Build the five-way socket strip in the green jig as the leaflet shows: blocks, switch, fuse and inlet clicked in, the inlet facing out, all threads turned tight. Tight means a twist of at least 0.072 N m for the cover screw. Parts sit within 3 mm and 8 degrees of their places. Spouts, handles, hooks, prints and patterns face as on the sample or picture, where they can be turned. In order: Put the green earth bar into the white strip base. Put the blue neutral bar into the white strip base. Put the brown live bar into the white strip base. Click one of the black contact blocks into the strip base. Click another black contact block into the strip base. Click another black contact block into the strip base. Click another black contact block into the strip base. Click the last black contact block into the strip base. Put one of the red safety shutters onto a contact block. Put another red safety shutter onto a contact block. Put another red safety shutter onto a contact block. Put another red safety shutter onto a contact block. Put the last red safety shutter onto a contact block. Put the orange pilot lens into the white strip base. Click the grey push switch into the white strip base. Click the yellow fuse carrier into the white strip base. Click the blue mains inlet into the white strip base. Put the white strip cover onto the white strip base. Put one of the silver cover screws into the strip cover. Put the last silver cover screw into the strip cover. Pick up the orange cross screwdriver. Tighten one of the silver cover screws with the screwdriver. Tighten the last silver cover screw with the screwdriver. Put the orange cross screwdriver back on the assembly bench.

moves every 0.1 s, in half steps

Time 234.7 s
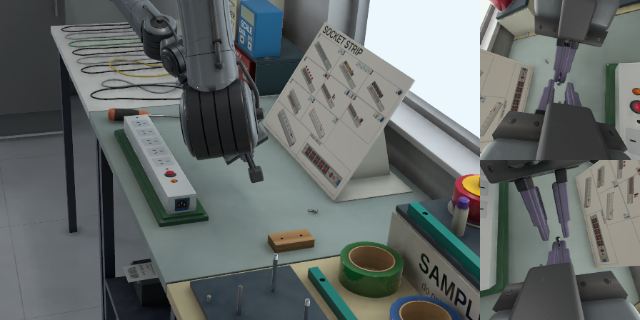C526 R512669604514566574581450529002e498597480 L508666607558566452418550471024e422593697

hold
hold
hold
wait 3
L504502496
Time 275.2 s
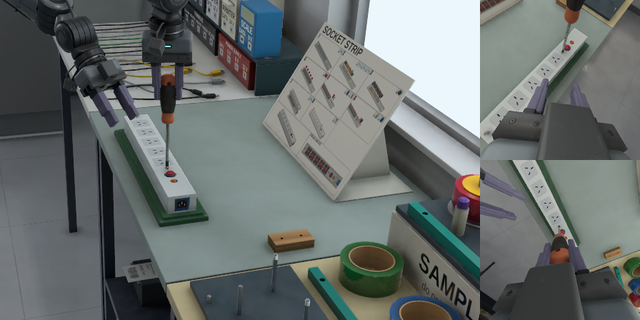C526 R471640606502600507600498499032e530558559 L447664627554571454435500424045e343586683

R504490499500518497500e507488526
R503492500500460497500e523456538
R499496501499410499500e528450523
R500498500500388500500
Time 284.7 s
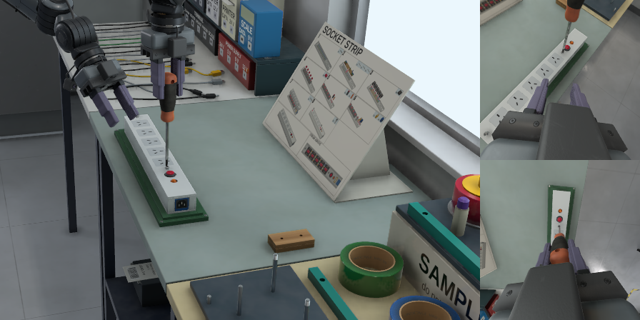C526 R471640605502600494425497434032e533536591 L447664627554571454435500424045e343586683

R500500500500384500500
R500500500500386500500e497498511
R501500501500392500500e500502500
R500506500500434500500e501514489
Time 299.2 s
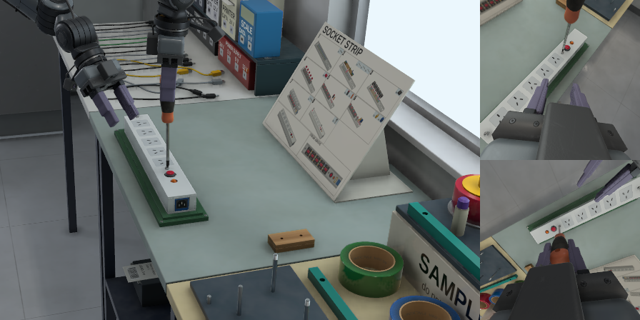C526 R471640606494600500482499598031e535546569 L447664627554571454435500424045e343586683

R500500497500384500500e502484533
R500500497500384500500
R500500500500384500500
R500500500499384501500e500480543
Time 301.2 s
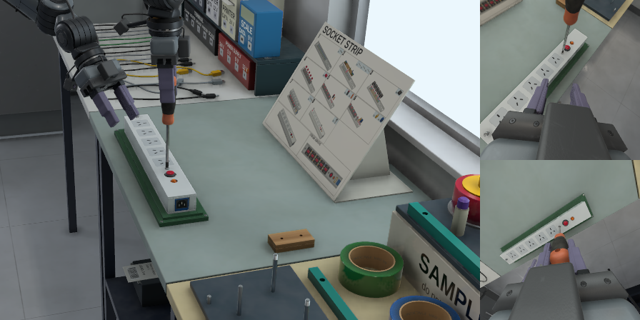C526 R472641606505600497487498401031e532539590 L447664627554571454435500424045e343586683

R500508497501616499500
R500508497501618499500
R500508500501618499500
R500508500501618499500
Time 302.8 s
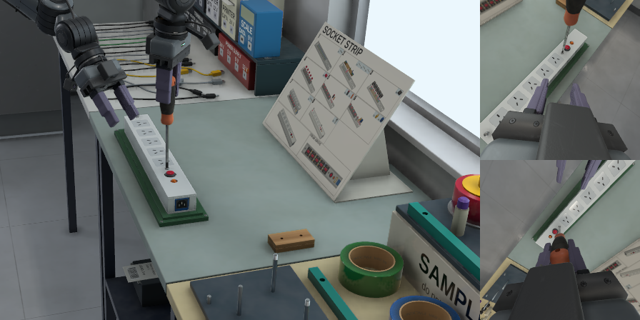C526 R471641606494600503530499595031e533552562 L447664627554571454435500424045e343586683

R501508499499548499500
R500500500500498500500
hold
hold
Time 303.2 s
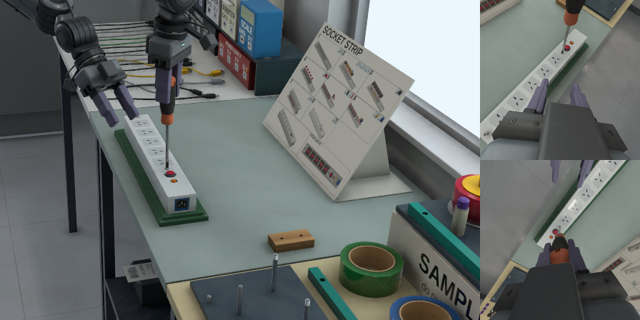C526 R471641606495600503537499593031e532553561 L447664627554571454435500424045e343586683

hold
hold
R497466508500500500500e510470539 L489500539
R493436519500492497500e519438585 L480500580
R490450543497460487500e503444636 L475500608
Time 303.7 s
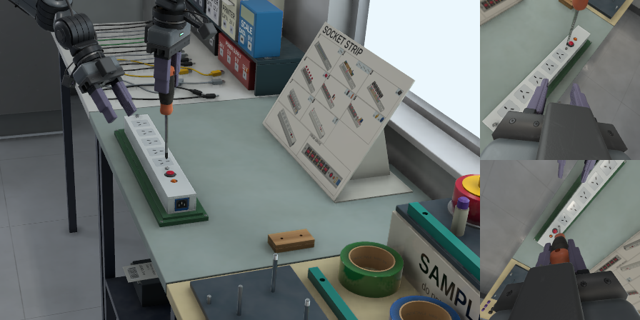C526 R470636607495600504536498593031e535546570 L445664632554571454435500424045e341583688

R487480554493432480500e472470658 L474500609
R479494561494412484500e463452654 L468500617
R481498560493398493500e463432627 L467500626
R484500557495392497500e467450586 L471500627
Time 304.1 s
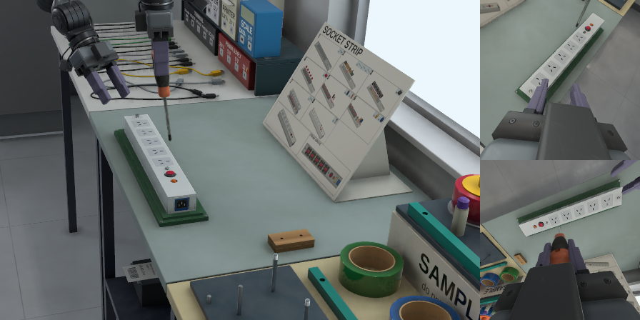C526 R466632620506600500471502596031e527535602 L438663661554571455435501424045e337573701

R483502556494392500500e470470559 L470500623
R481504554493392501500 L473502602
R481504557493390501500 L480500577
R480504555494390500500 L488502543
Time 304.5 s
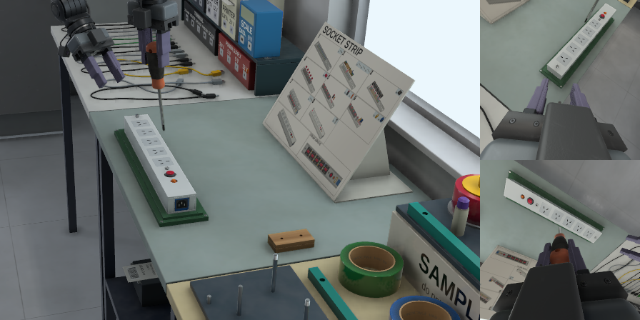C526 R462633633506600500410505542031e520530614 L432663684554571454435501424045e336566708

R480502555494390500500 L495502515
R481502554494390500500e467486538
R483502556494390500500e465484536
R481504557493390501500e462476539 L500500500
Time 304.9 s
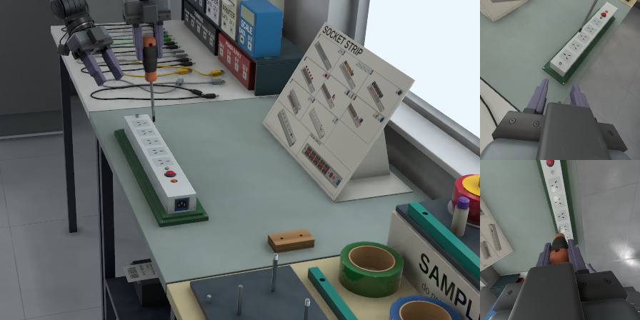C526 R457633645506600500408506461031e512526623 L431663685554571454435501424045e336565709

R481504557493390501500e456468541
R480502555494392500500e460486533
R481502554494394500500e472508520
R481504557494396500500e480530510
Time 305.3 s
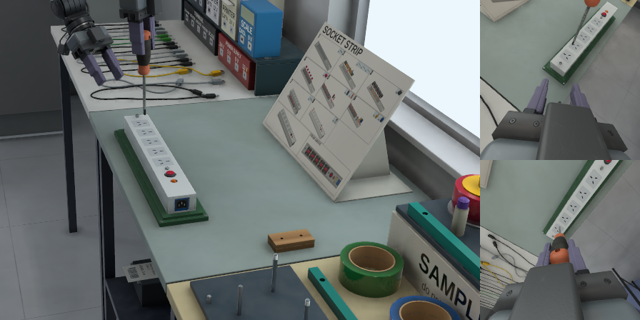C526 R453634658506600500467502406031e503524630 L431663686554571454435501424045e336565709

R479506561494398500500e471540512
R481510557494420500500e468538512
R483516547497454500500e468530512
R490516531500480500500
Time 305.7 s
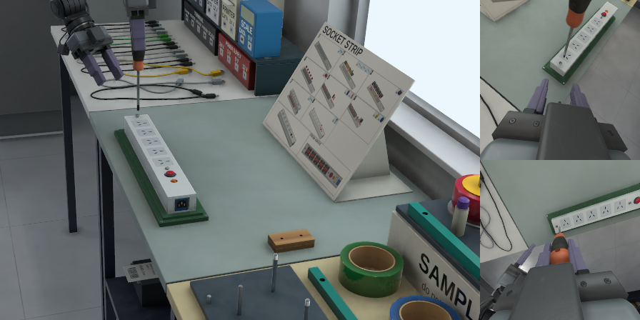C526 R449637670506600500524498403031e496532633 L431663686554571454435501424045e336565709

hold
hold
hold
hold
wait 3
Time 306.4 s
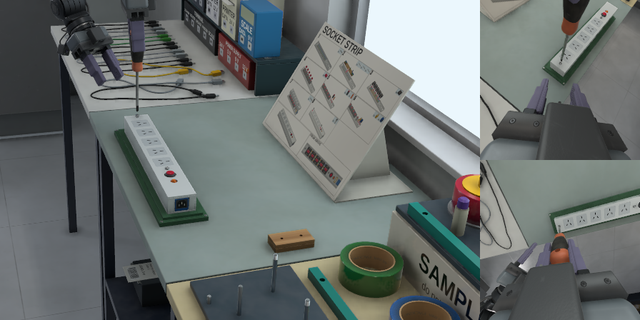C526 R448638671506600500527499404031e495532633 L431663686554571454435501424045e336565709

R500504500
R500508500
R500510500
R499510501
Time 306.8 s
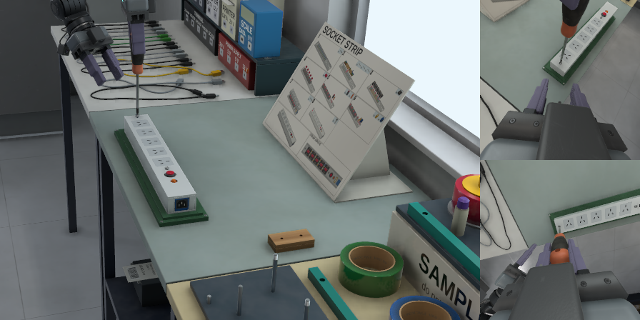C526 R448639671506600500527498404031e495533633 L431663686554571454435501424045e336565709

R499510501
R500508500
R501506499
hold
hold
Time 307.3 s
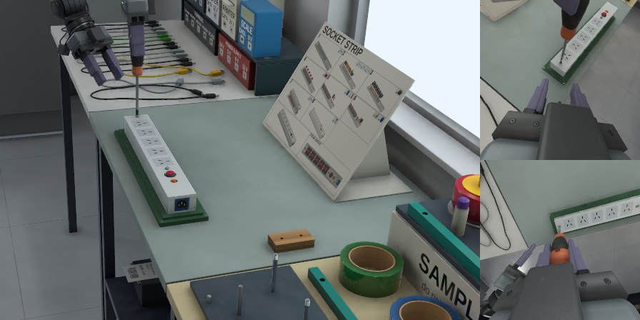C526 R448640672506600500527499404031e494534633 L431663686554571454435501424045e336565709

R500506497501548499500
R500506497501598499500
R501506499500616500500
R501506499501616501500
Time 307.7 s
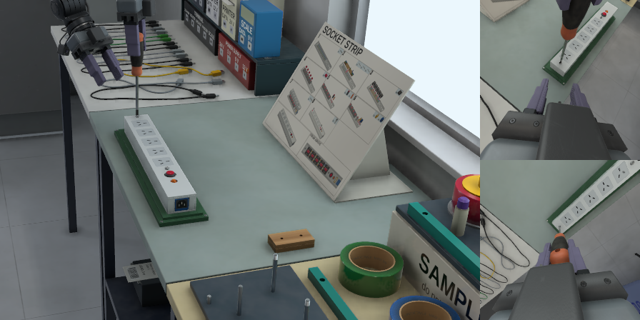C526 R448640671506600497469499405031e494539632 L431663686554571454435501424045e336565709

R502506496503616500500e506528486
R500506497501618499500e505518490
R501506499500618500500e506506495
R501506499500618500500e509508492
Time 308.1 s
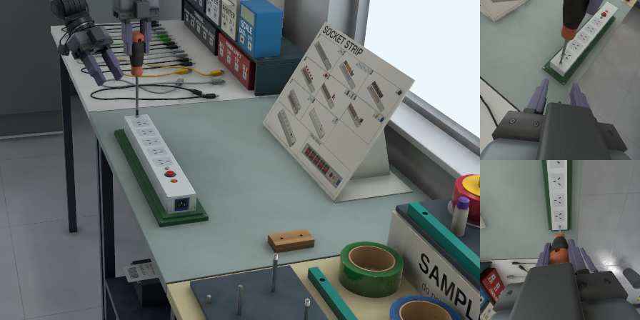C526 R448640671501600494407499463031e496543629 L431663686554571454435501424045e336565709

R500506497501618499500e512508489
R499506499500618497500e512506489
R500506500499618499500e512512487
R500506500500618500500e512520484
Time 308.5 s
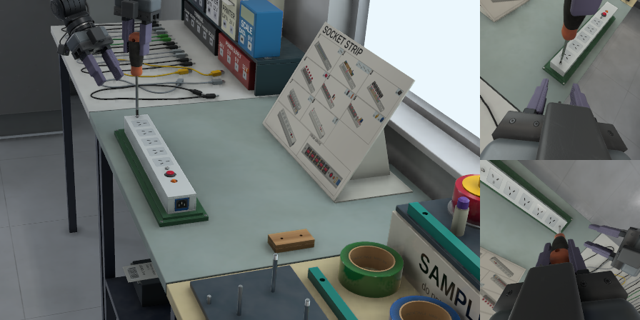C526 R447640671496600495413499549031e499545627 L431663686554571454435501424045e336565709

R501506499500618500500e514516482
R501506499500618500500
R500506500499618499500e507524483
R500504500499618499500e506514489
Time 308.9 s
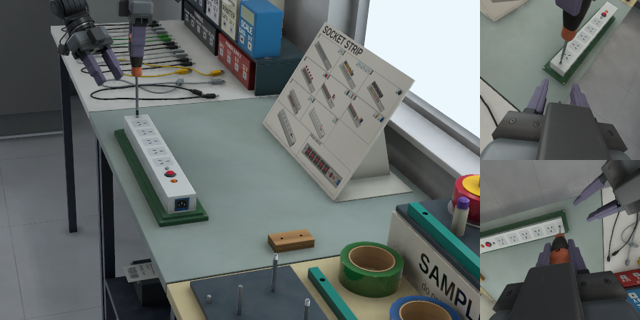C526 R447640671494600500483499599031e502549623 L431663686554571454435501424045e336565709

R503504500499618501500
R503504500499616501500
R501506499500614500500e496514493
R501506499500612500500
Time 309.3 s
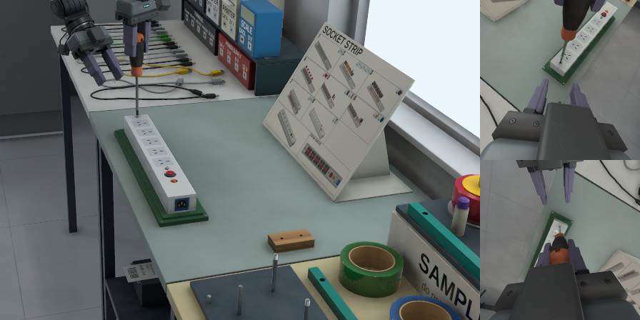C526 R447641672496600505566499576031e502553620 L431663686554571454435501424045e336565709

R503506500499612501500e494504502
R501504499499610501500e494496508
R501500499500574500500e495490510
R499494499500524500500e501482510
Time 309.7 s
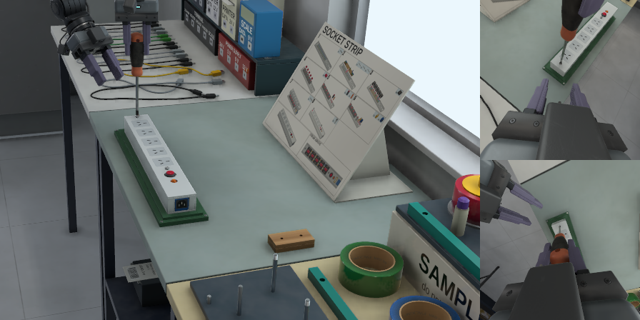C526 R448641672500600507599499512031e501553621 L431663686554571454435501424045e336565709

R500492500500466500500e509452522
R499494499500414500500e510444523
R500496500500392500500
R499498499500390500500
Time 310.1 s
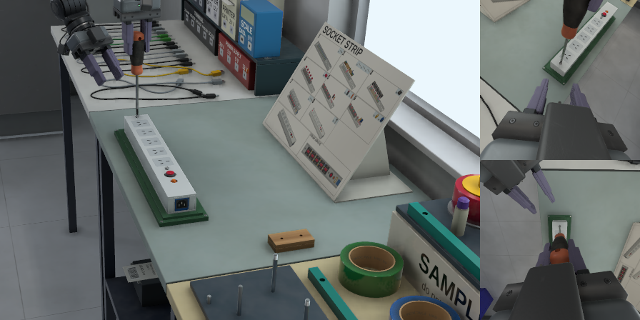C526 R448639671497600506580499560031e503543625 L431663686554571454435501424045e336565709

R499500499500388500500
R499500499500386500500
R500500500500384500500
R501498499500384500500
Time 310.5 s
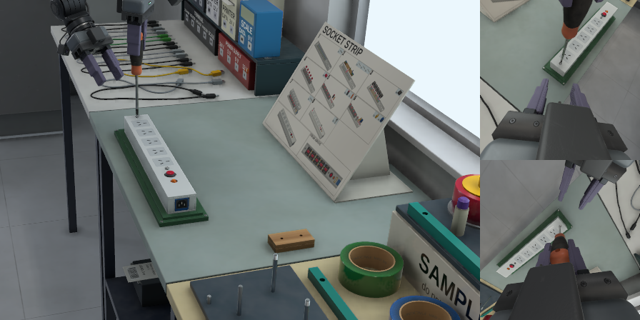C526 R447640671494600501506499600031e502536629 L431663686554571454435501424045e336565709

R501498499500384500500e483476517
R501500499501384499500e487498509
R500500497500386500500e491514502
R500500497500384500500e489520502
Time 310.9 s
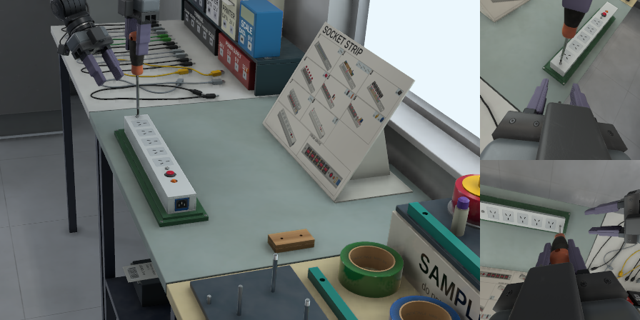C526 R448640671495600496427499568031e499534631 L431663686554571454435501424045e336565709

R500500500500384500500e487512503
R501500501500384500500e484500509
R501500501500384500500e487494509
R503498500500384500500e488496508
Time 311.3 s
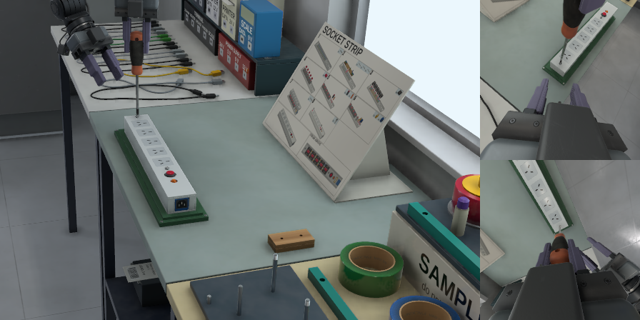C526 R448640671499600494400499497031e496535632 L431663686554571454435501424045e336565709

R501500499500384500500e493498504
R501500501500384500500e496494504
R501500501500384500500e499500501
R501500501500384500500e501500499
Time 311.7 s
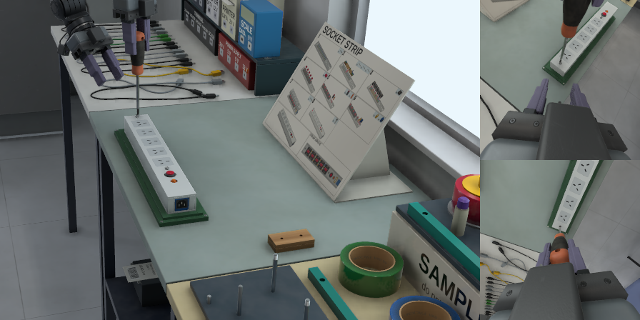C526 R448639671505600496449499414031e494534633 L431663686554571454435501424045e336565709

R501500501500384500500e504502496
R499500501500386500500e506496498
R499504501500420500500e503506497
R501510501500466500500
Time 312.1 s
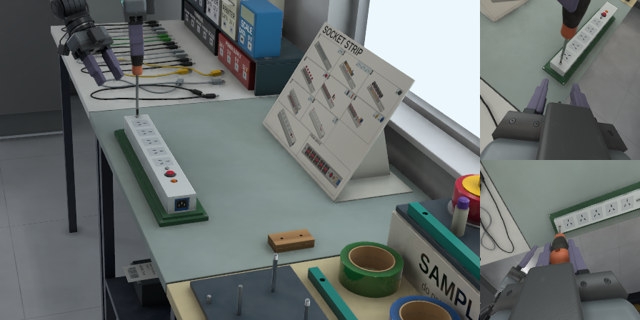C526 R448640671506600501524499403031e495535633 L431663686554571454435501424045e336565709

R500510500
Re500510497
hold
hold
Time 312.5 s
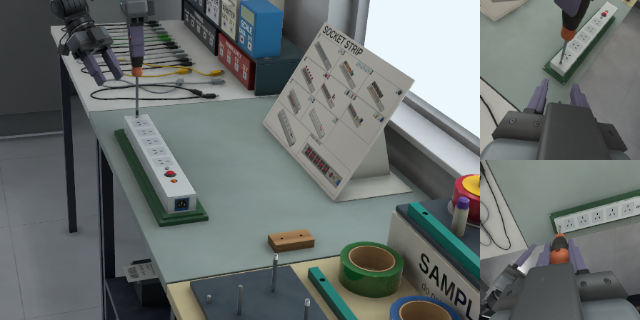C526 R448641671506600501527499404031e495536632 L431663686554571454435501424045e336565709

R501506499500550500500
R501506499500600500500
R501506499500616500500
R503506497500618500500e502528487
